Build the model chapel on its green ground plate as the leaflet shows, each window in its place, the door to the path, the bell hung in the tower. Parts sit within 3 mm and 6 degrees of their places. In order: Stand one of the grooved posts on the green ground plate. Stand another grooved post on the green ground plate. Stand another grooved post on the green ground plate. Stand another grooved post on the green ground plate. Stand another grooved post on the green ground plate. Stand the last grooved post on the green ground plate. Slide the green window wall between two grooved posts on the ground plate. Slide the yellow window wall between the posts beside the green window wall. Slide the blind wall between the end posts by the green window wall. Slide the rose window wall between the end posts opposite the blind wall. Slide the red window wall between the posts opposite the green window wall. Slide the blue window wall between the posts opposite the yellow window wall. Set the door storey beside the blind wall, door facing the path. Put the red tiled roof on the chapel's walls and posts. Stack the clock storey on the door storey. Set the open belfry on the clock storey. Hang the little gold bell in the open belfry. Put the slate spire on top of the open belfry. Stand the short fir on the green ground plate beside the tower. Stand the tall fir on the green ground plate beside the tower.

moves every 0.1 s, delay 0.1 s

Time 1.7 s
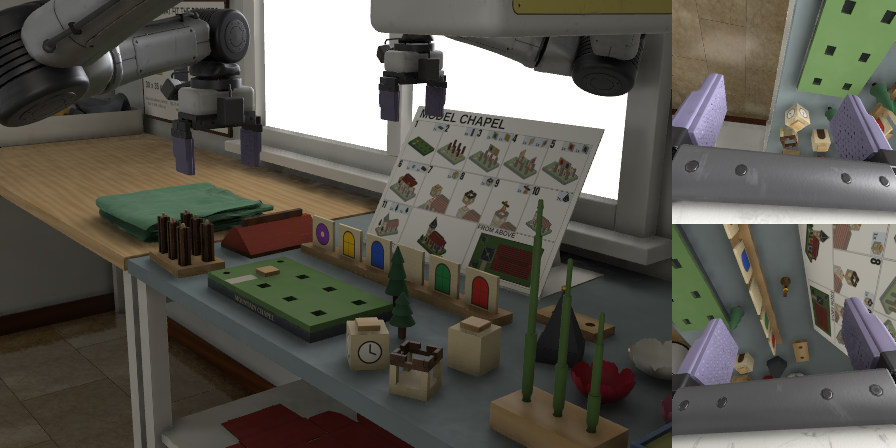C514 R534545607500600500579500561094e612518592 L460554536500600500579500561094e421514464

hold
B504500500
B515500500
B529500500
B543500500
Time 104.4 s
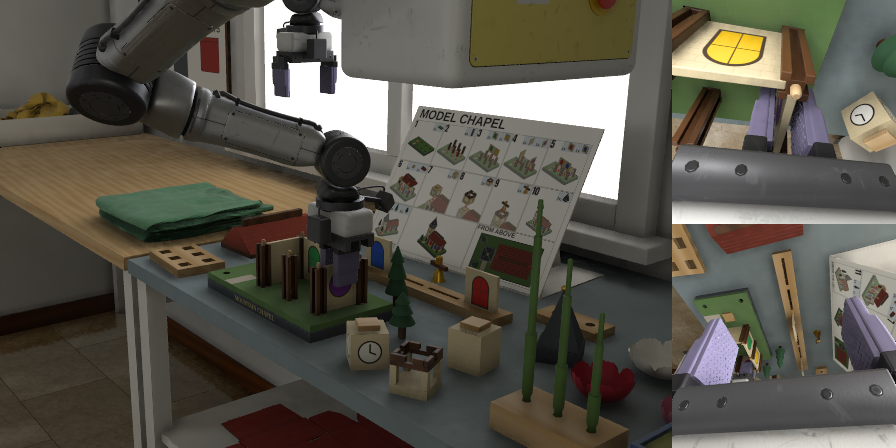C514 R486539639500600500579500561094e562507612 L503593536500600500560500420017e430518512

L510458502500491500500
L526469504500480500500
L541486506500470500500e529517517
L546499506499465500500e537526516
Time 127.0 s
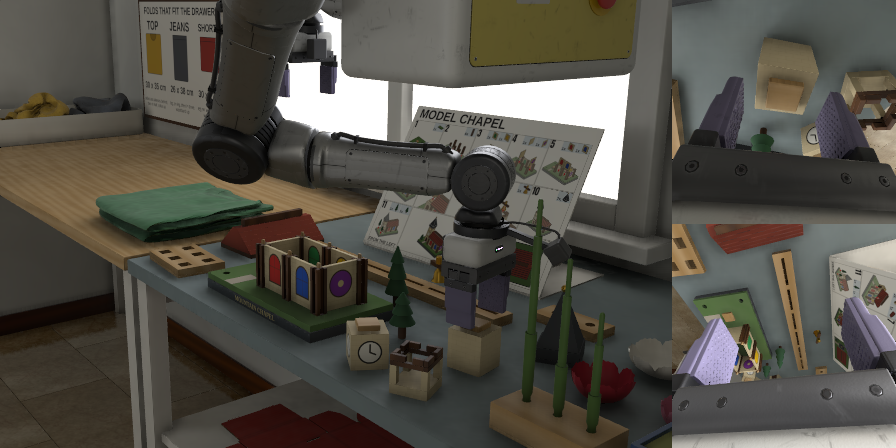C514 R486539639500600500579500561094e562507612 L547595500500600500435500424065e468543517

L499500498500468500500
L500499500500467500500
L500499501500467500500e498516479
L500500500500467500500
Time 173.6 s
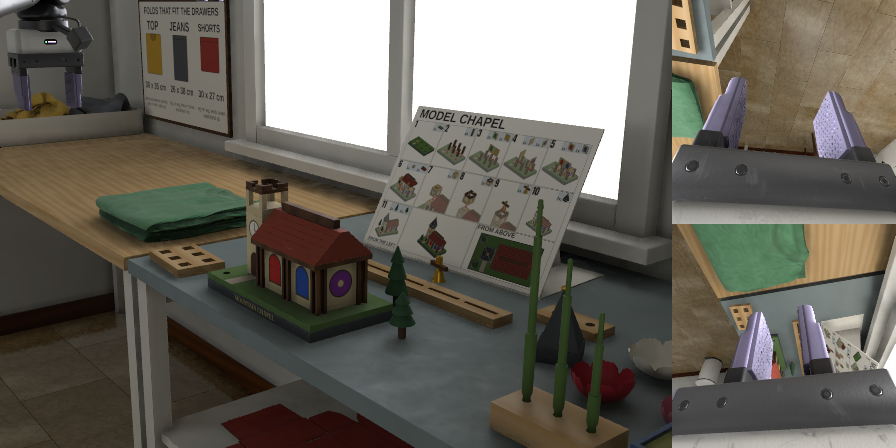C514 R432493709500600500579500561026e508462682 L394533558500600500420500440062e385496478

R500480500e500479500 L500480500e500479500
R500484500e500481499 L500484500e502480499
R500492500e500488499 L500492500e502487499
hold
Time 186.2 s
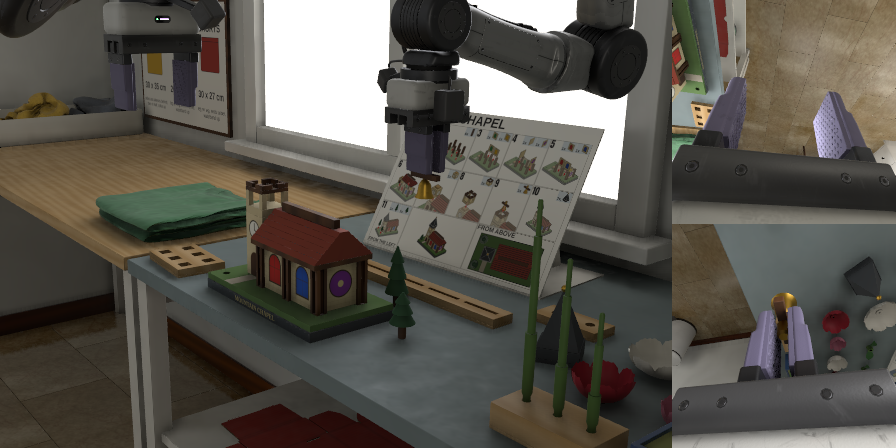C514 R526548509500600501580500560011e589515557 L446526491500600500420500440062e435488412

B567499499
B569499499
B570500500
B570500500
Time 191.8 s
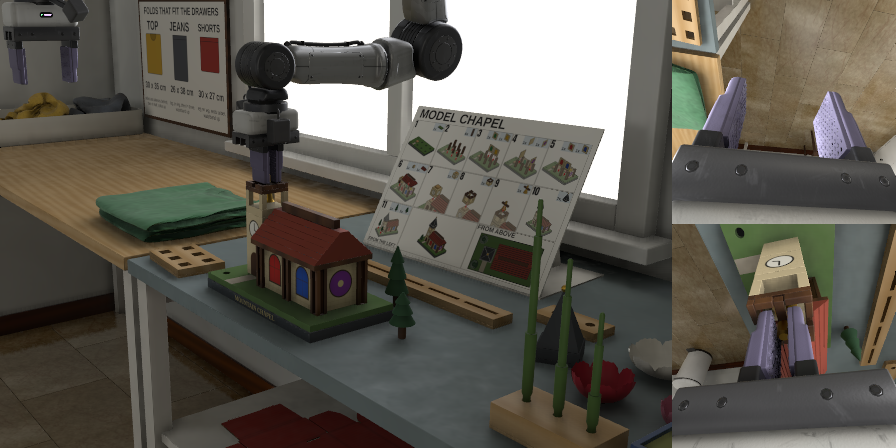C514 R473567576500600500580500560011e541516622 L393526559500600500420500440062e384488478

hold
hold
hold
hold
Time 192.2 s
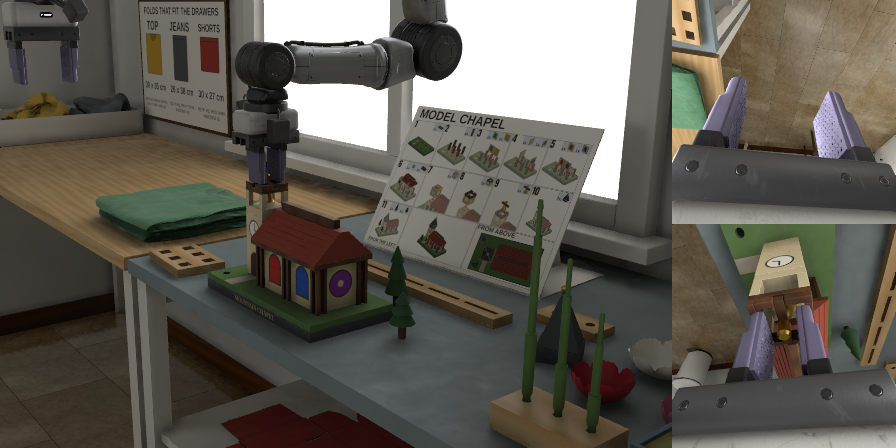C514 R473567576500600500580500560024e541516622 L393526559500600500420500440062e384488478

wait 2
R501489500
R504480498
R517482489500498500500
R532491478500496499500
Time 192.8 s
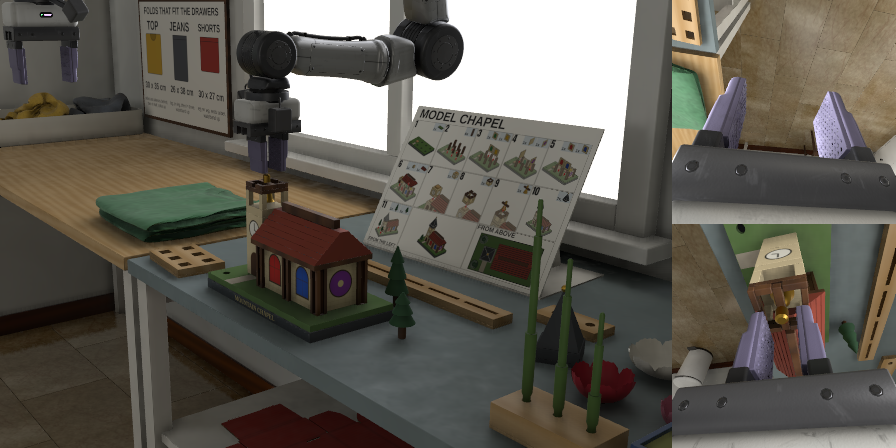C514 R476561574500600500579500561024e543516621 L393526559500600500420500440062e384488478

R542500472500496499500e525497492
R545507470500495500500e527496493
R546510470500494500500e528495492
R547510469500493500500e527495490
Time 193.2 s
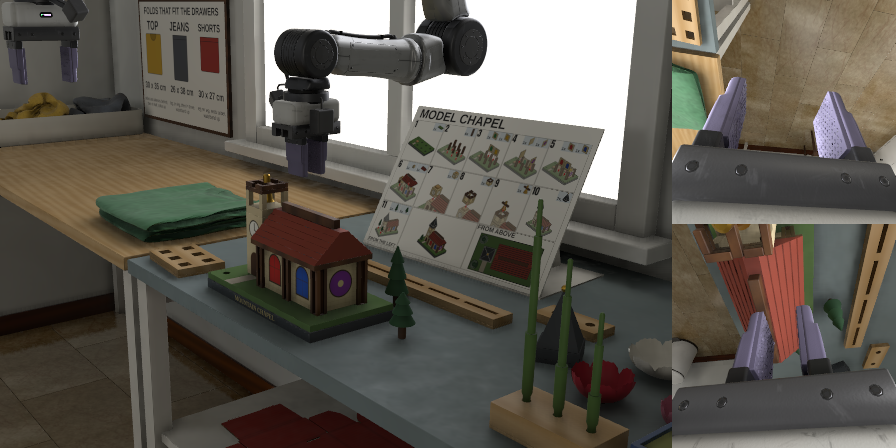C514 R495563561500600500574500567024e554514617 L393526559500600500420500440062e384488478

R546510470500493500500e525495490
R546510470500493500500e523495489
R546509470500492500500e522494489
R546509469500492500500e520494488
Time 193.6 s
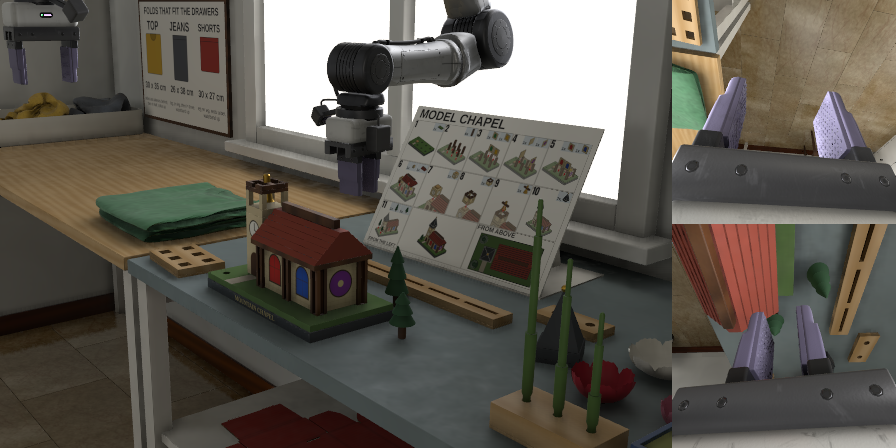C514 R515567549500600501566500575024e564512613 L393526559500600500420500440062e384488478

R546510469499492500500e518494487
R546510469499492500500e517494486
R546509470500492500500e515495485
R546509470500492500500e513496484
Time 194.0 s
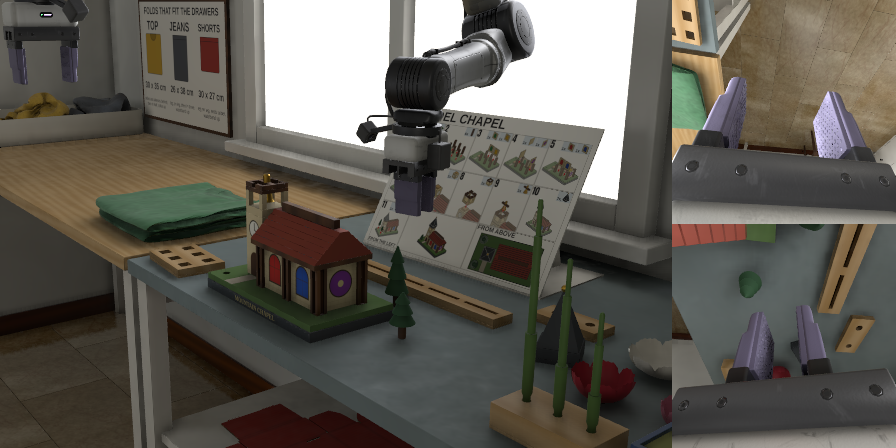C514 R535571536500600500557500582024e572509607 L393526559500600500420500440062e384488478

R546509470500492500500e512496482
R546509469500493499500e511495480
R546509469500493499500e510495478
R546510470499494500500e509495477
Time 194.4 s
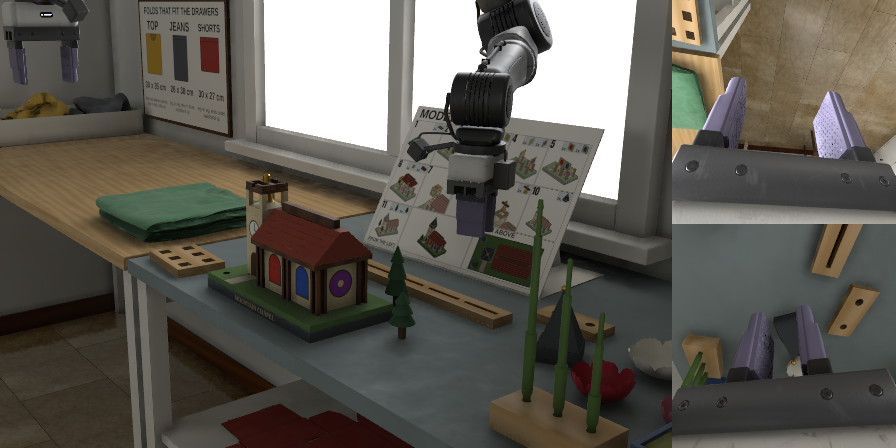C514 R555575522500600501548499588024e576507598 L393526559500600500420500440062e384488478

R547510470499494500500e508495475
R545510471500495500500e506495473
R537513475500496500500e502496474
R529516481500497499500
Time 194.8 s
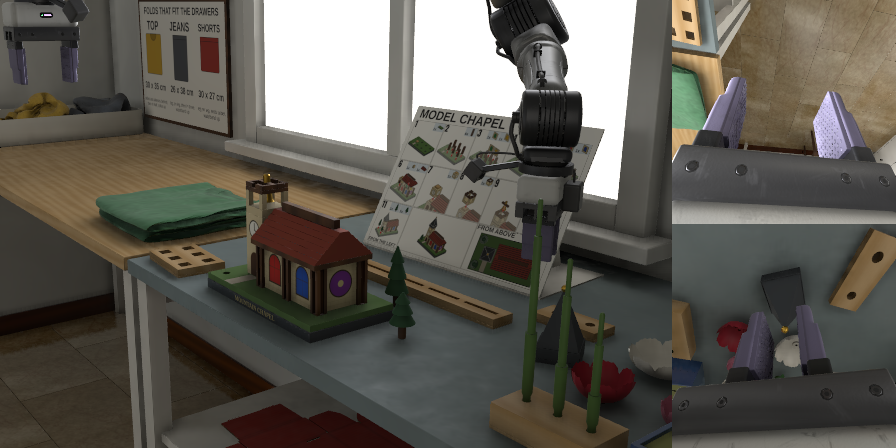C514 R572579512500600501541500591024e579506590 L393526559500600500420500440062e384488478

R515517490500498499500
R505514496
R500508500
hold
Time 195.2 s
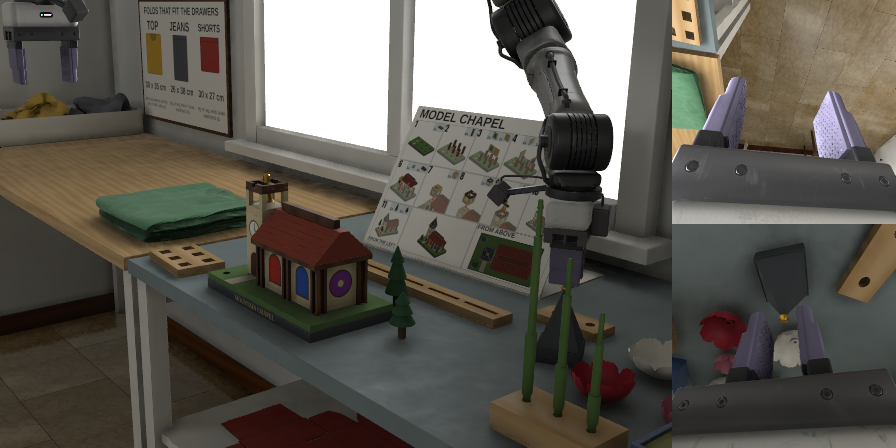C514 R578586508500600501539499592024e577505582 L393526559500600500420500440062e384488478

R500500500
hold
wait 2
R500506500
R499511501
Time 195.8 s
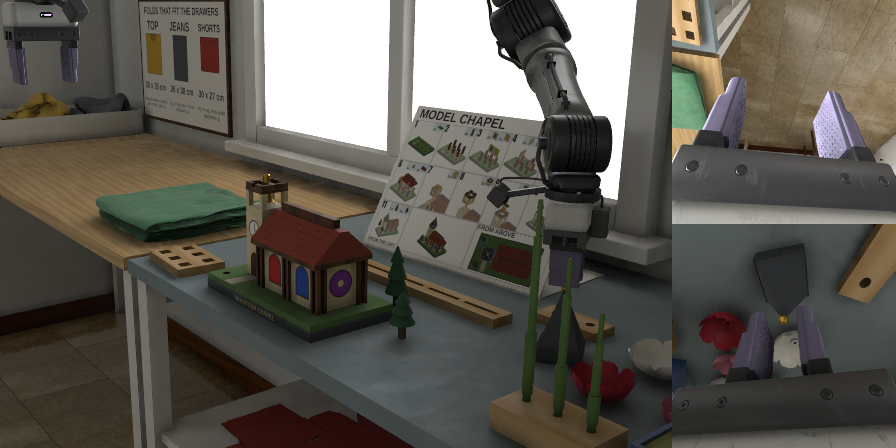C514 R578586508500600500539500592024e577505582 L393526559500600500420500440062e384488478

R499512500
R500509500
R501505500
hold
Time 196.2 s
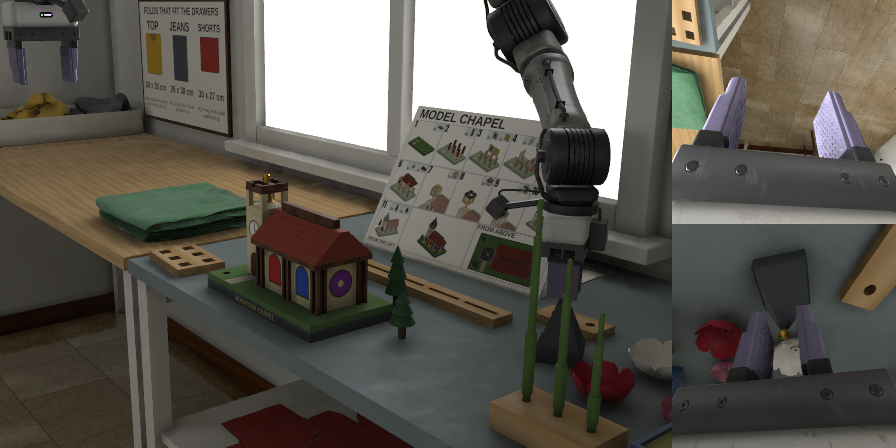C514 R577591508500600501539499592024e576506580 L393526559500600500420500440062e384488478

hold
hold
R500500500500500500476
hold
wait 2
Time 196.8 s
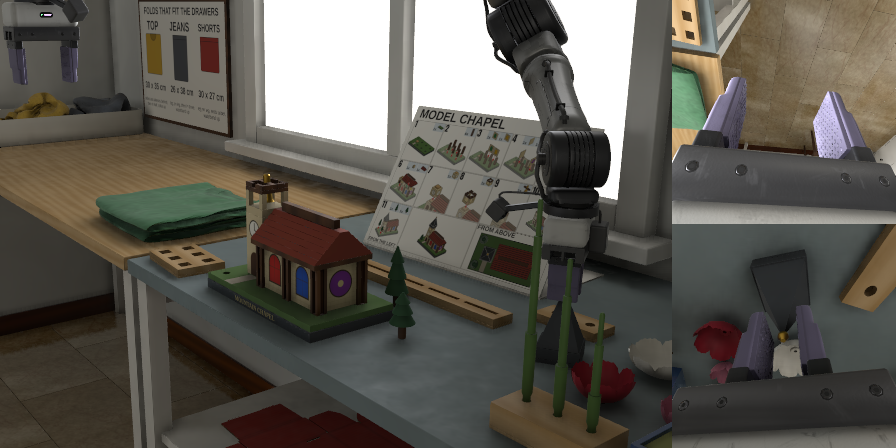C514 R577591508500600500539499592023e576506580 L393526559500600500420500440062e384488478

hold
hold
hold
hold
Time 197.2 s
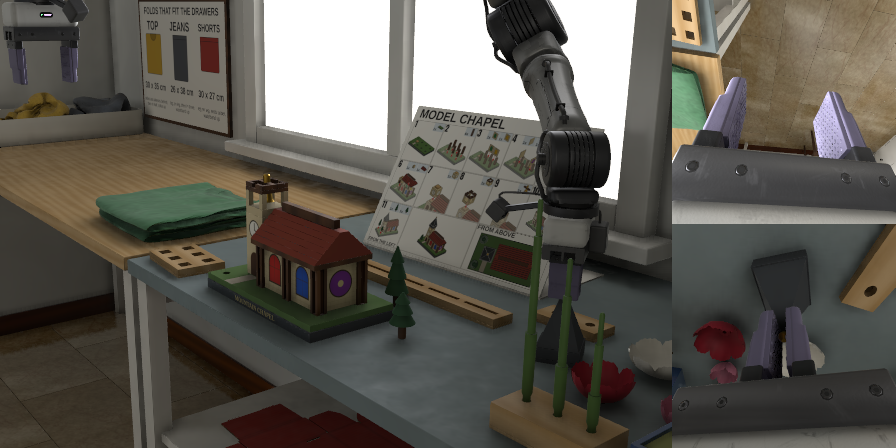C514 R577591508500600500539499592008e576506580 L393526559500600500420500440062e384488478

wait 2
R500490500
R498480501e506499511
R489473507500497500500e506500520
R477471515500495500500e503502527
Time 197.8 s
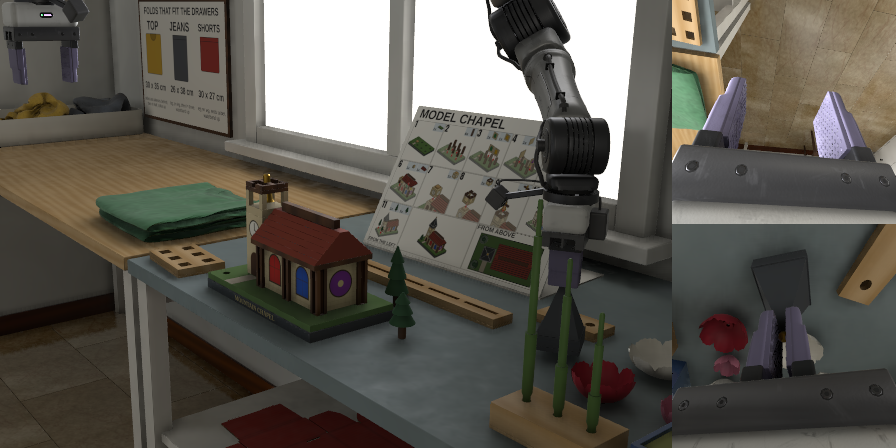C514 R576584509500600500538500593008e578506584 L393526559500600500420500440062e384488478

R465472523500493500500e499504531
R459476527500491501500e494505532
R457479529501489501500e489507530
R456479529501488500500e486507528
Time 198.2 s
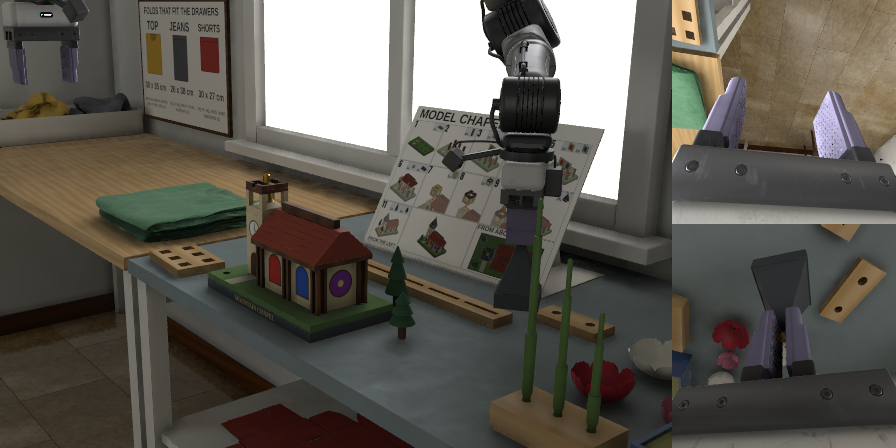C514 R559573519500600500526500597008e575508597 L393526559500600500420500440062e384488478

R456479529500487500500e484507527
R456479529500486501500e481507526
R457479529501486501500e478508524
R456479528501486500500e476508523
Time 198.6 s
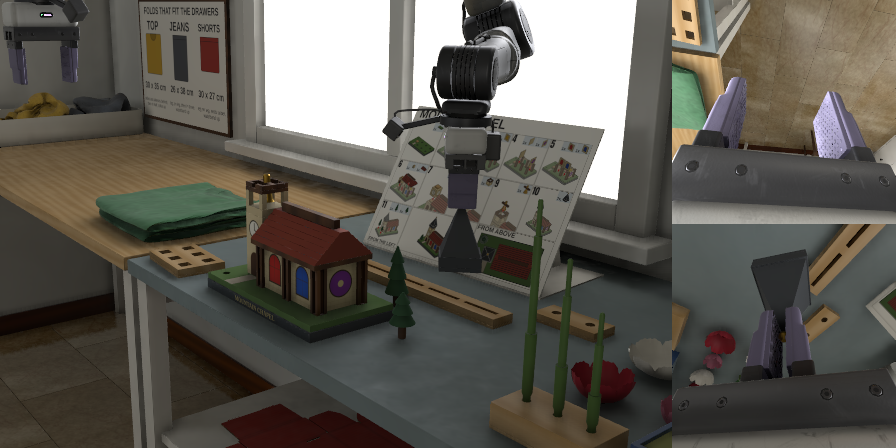C514 R541563532500600500506500600008e568511609 L393526559500600500420500440062e384488478

R456479529500485500500e473507522
R456479529500485500500e471506522
R456478529501485500500e468505522
R456478528501485500500e466504521
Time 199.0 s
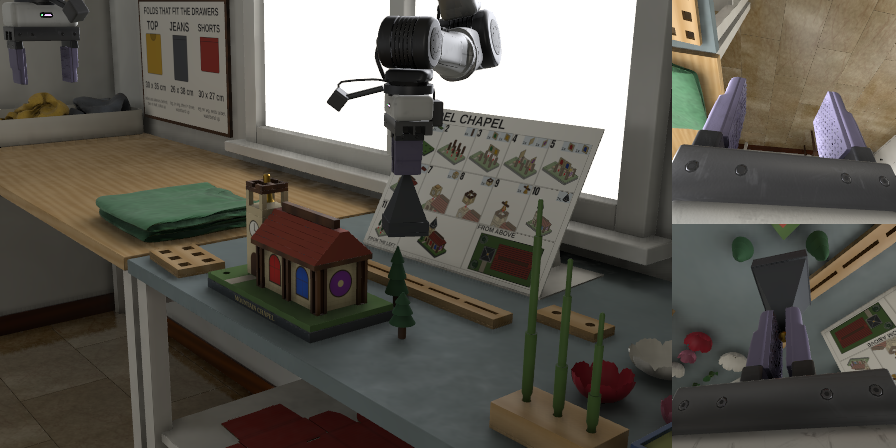C514 R522554544500600500483500599008e555514618 L393526559500600500420500440062e384488478

R456479528500485501500e465503522
R457479528500486500500e464501522
R457479528500487500500e463499521
R456478528500487500500e462496522
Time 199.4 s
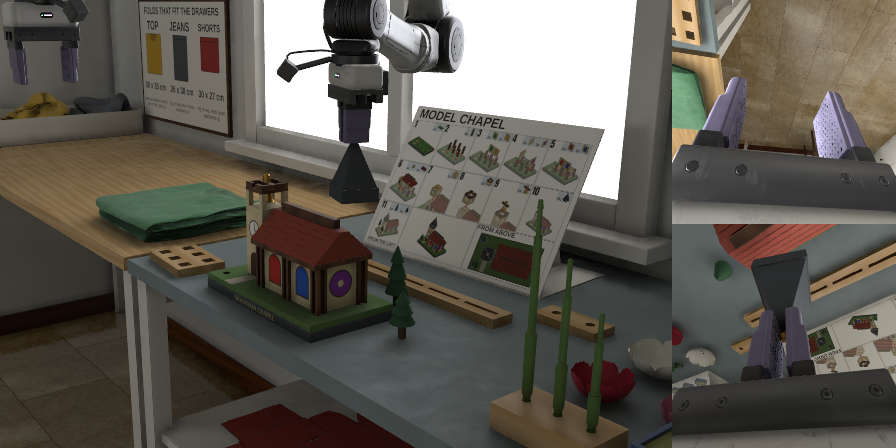C514 R506546555500600500465500594008e544514625 L393526559500600500420500440062e384488478

R457478529501487501500e462494522
R457478529501488501500e463491522
R457480528500490500500e465489521
R457483527500491500500
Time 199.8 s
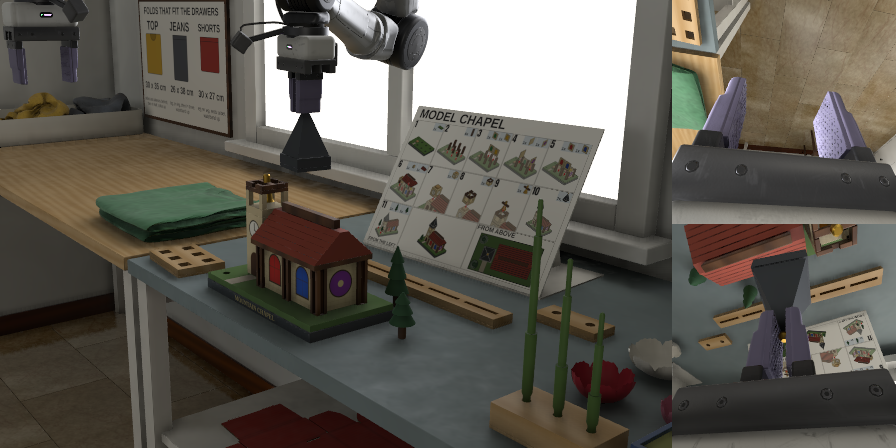C514 R485535568499600500447499585008e524510637 L393526559500600500420500440062e384488478

R465498523500493500500
R475513517500495500500
R488518509
R496515503500499501500
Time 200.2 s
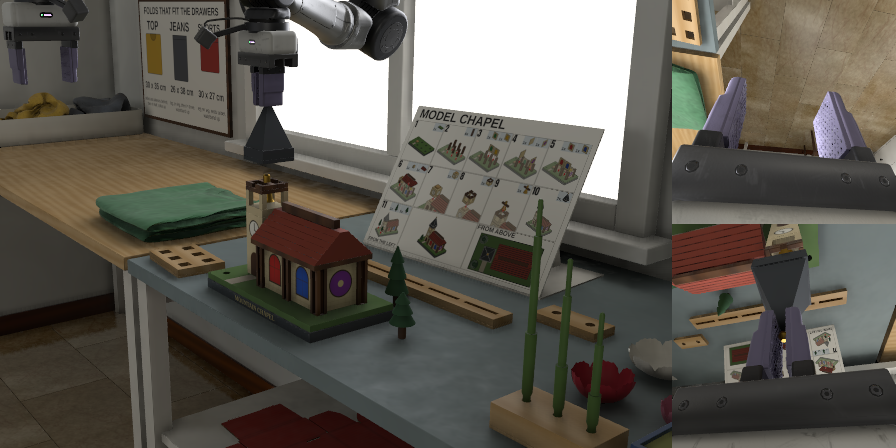C514 R473538576500600500440500580008e518507643 L393526559500600500420500440062e384488478

R500509500
hold
hold
hold
R501503499
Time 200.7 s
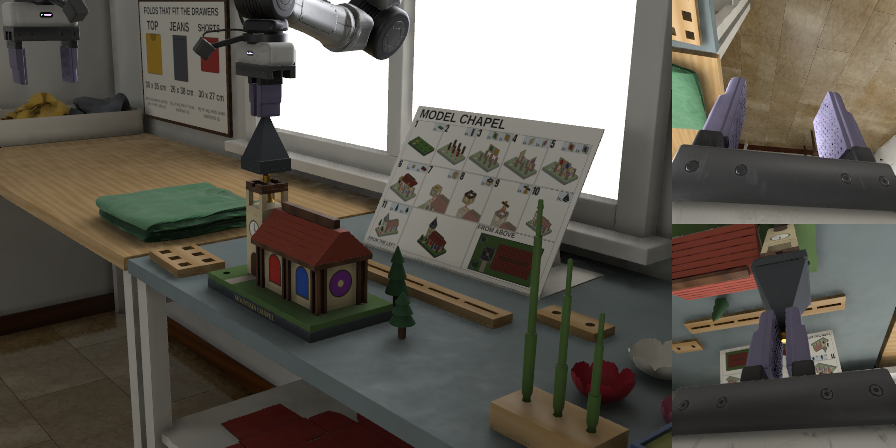C514 R473540576499600500440499580008e519507643 L393526559500600500420500440062e384488478

R501507499
R501508500
R500508500
R500508500
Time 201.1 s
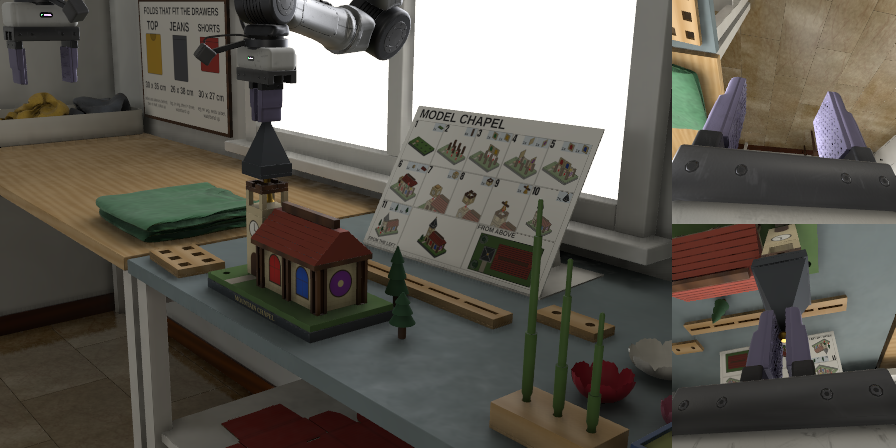C514 R473543576499600500440499580008e519507643 L393526559500600500420500440062e384488478

R500507500
R500506500
R500506500
hold
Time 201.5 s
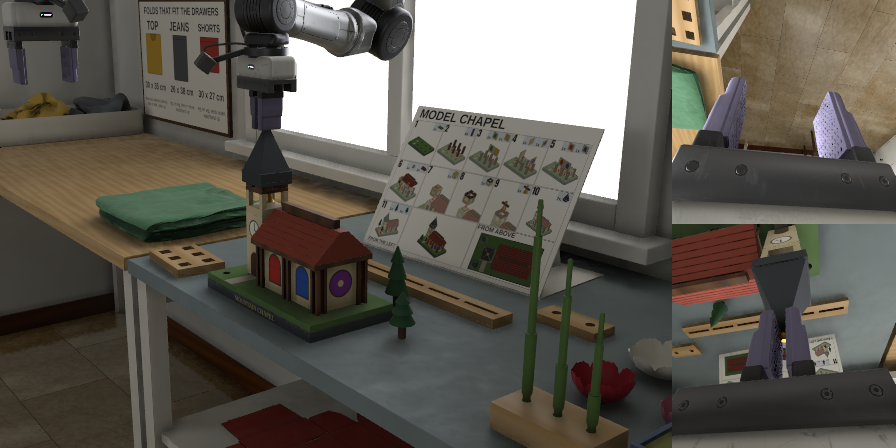C514 R473546576499600500440499580008e520507642 L393526559500600500420500440062e384488478

hold
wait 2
R500500500500500500516
hold
hold
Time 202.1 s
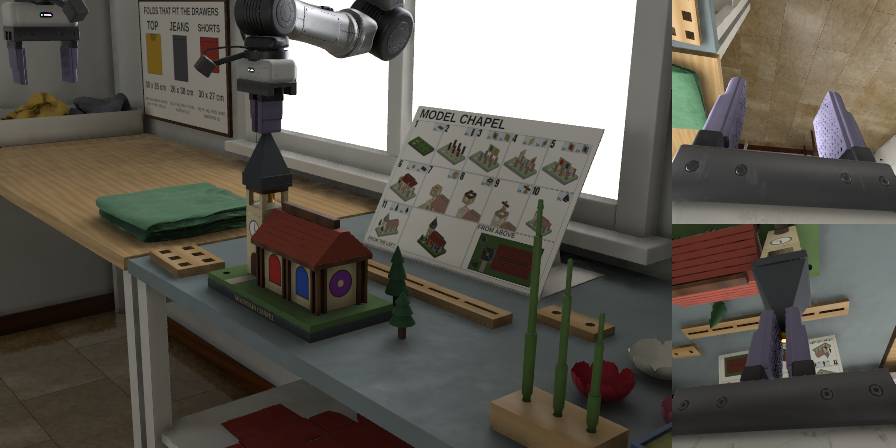C514 R473547576499600500440499580008e520507642 L393526559500600500420500440062e384488478

hold
hold
hold
hold
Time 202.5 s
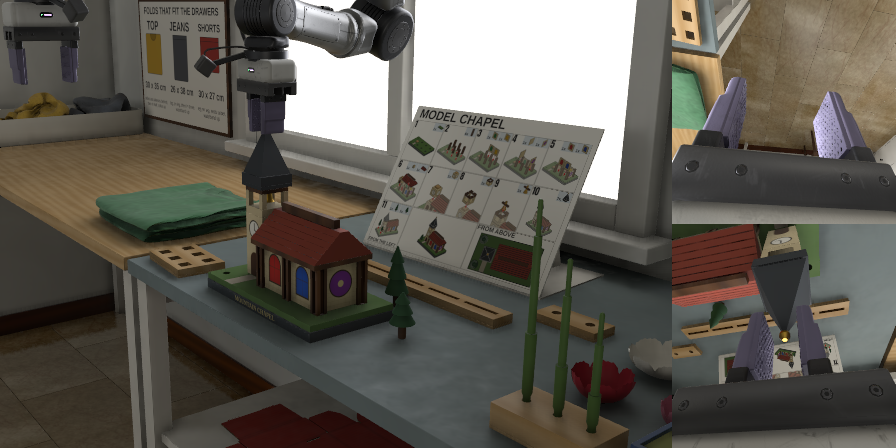C514 R473547576499600500440499580024e520507642 L393526559500600500420500440062e384488478

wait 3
R500490500500500500528
R502481498
R511482488499500501500
R523491475498500503500
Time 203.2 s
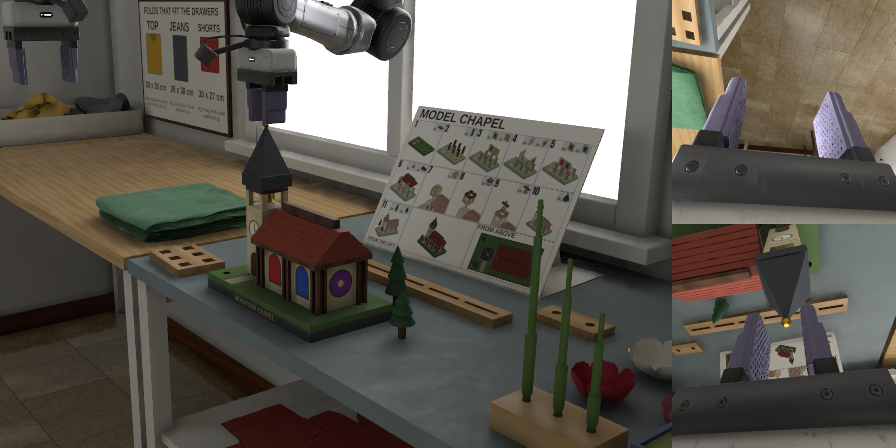C514 R475541574498600500440499580039e520508641 L393526559500600500420500440062e384488478

R532502466497500505500e516510484
R535511463496500506500e521510483
R535515462495500506500e525509482
R535515461494499507500e527508482
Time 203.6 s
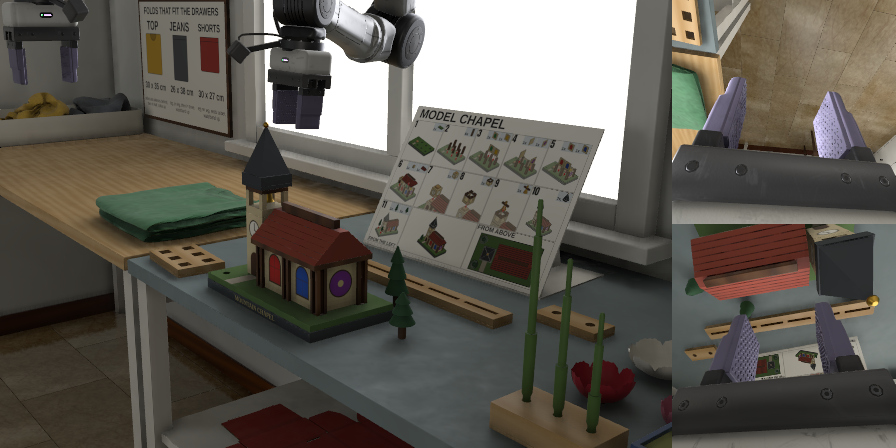C514 R489544558490599494440499580052e529512634 L393526559500600500420500440062e384488478

R535514461493499508500e527506482
R535514462493500508500e527505483
R534516462493500508500e526504482
R533519463493499508500e533502479
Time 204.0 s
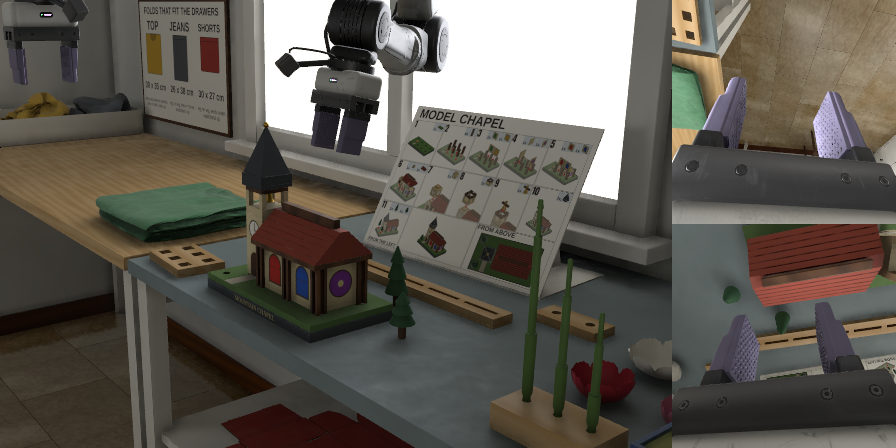C514 R504551542478596484440499580052e540514626 L393526559500600500420500440062e384488478

R532524465494499508500e541499477
R531529468494500507500e544496476
R526535471494500507500e532496479
R522541476495500506500e525497481
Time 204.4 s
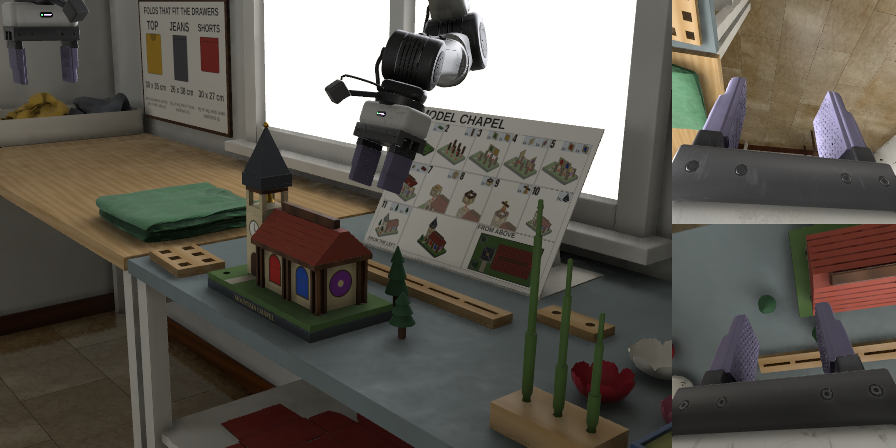C514 R517563527468592476439500579052e557514616 L393526559500600500420500440062e384488478

R516546483496500505500e518498481
R512549488496500504500
R506545494
R501539498499500501500
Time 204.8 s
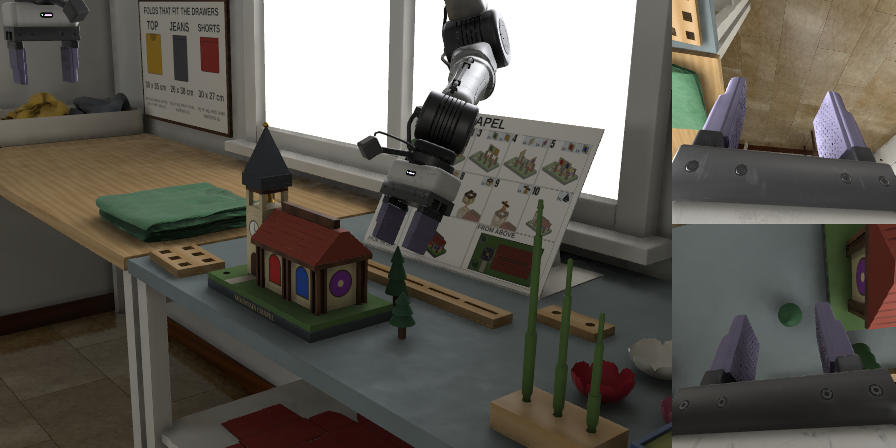C514 R523581521463588471439500579052e561513610 L393526559500600500420500440062e384488478

R500528500
R500518501
R500509502
hold
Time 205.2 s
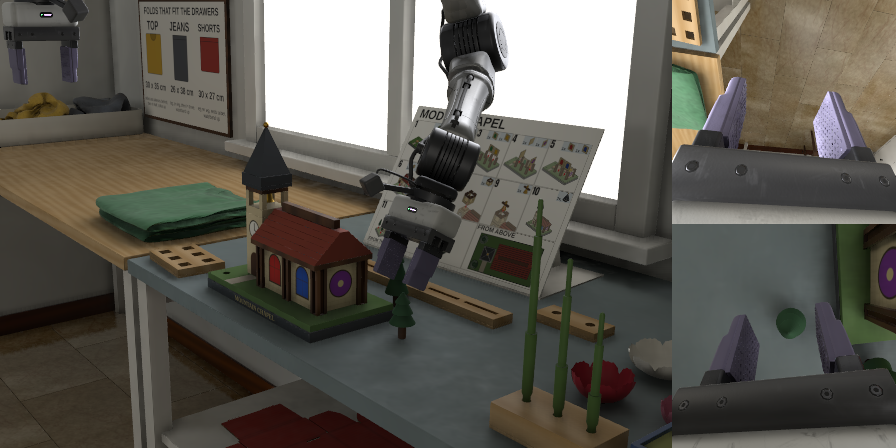C514 R523591521462588471439500579052e560514606 L393526559500600500420500440062e384488478

hold
hold
R499510500e493502497
R499521500500499500500
R498529500
